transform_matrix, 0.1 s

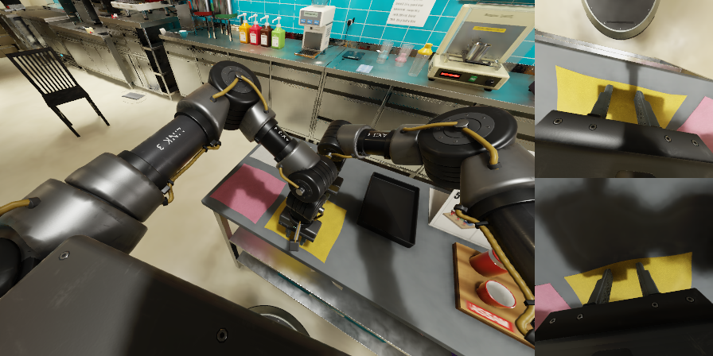R 577 -13 13, 0 0 -100, -21 -98 0, 41. L 392 28 13, 0 0 -100, 21 98 0, 39. Base. Head 20 49. Camera 121 27 594, 62 23 -75, 34 -94 0
right matrix: 0.978 -0.207 0.003 0.577 -0.207 -0.978 0.000 -0.013 0.003 0.000 -1.000 0.013; gripper: 0.041
left matrix: -0.979 0.206 -0.004 0.392 0.206 0.979 0.003 0.028 0.005 0.002 -1.000 0.013; gripper: 0.039
base: 0.000 0.000 0.000
head: 0.349 0.851

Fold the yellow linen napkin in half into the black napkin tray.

right matrix: 0.978 -0.207 -0.001 0.577 -0.207 -0.978 0.000 -0.014 -0.001 0.000 -1.000 0.009; gripper: 0.038
left matrix: -0.978 0.206 -0.008 0.392 0.206 0.978 0.005 0.028 0.009 0.003 -1.000 0.010
base: 0.000 0.000 -0.001
